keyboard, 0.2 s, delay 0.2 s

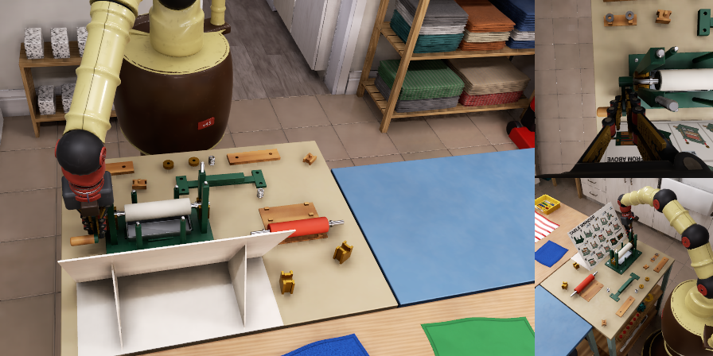R -280 922 800, -6 97 23, 96 0 27, 7. Base. Camera 1017, 7 68 73, 99 -11 0

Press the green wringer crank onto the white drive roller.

> z15
